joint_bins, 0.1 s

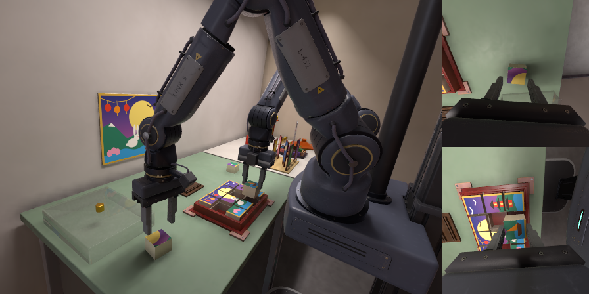R joints -34 54 18 111 -45 42 -7, 298 86 100, 0 0 -100, -100 -7 0, 45. L joints 25 30 -9 109 -22 32 -22, 376 410 77, 0 -1 -100, 12 99 -1, 53. Torso joints 543. Base. Camera 27 704 404, 53 -80 -27, -81 -58 10

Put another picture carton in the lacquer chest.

128 128 128 128 128 128 128 99 128 128 128 128 128 128 128 124 128 128 128 128
